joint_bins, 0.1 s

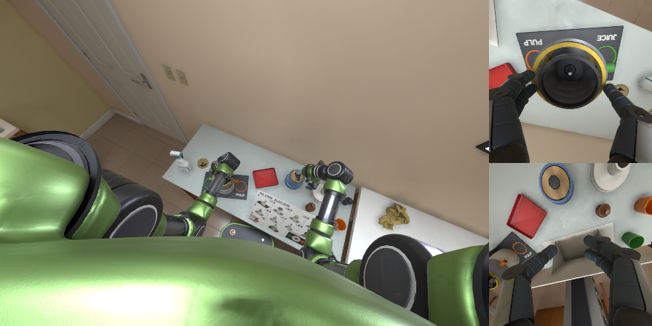R joints 11 -7 111 39 -92 109, 437 -221 316, 0 0 -100, -42 -91 0, 39, tips 0 -29 145, 12 28 147, -12 28 147. L joints -10 -5 87 -39 -90 -78, 421 230 191, 0 0 -100, 3 100 0, 103, tips 0 60 146, 12 -60 147, -12 -60 147. Torso joints 818. Base. Camera 93 14 1116, 43 10 -90, 22 -97 0

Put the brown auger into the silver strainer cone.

133 128 122 127 128 121 80 128 128 128 128 128 128 128 128 128 129 126 137 128 123 123 209 128 128 128 128 128 128 128 128 128 128 128 128 128
